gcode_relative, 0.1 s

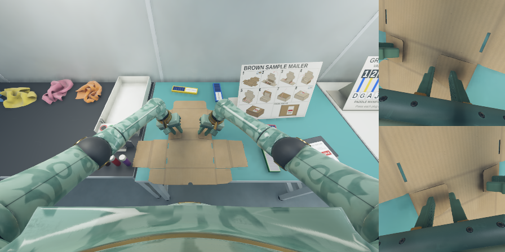R 502 -72 28, 0 37 -93, -1 93 37, 29. L 509 64 29, 1 -38 -92, -1 92 -38, 30. Base. Head 0 55. Camera 97 0 667, 57 0 -82, 0 -100 0

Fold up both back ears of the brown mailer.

T1 G91 G1 X0.0 Y0.0 Z0.0 A0.0 B0.0 C0.0 S29.4
T2 G91 G1 X0.0 Y0.0 Z0.0 A0.0 B0.0 C0.0 S29.8
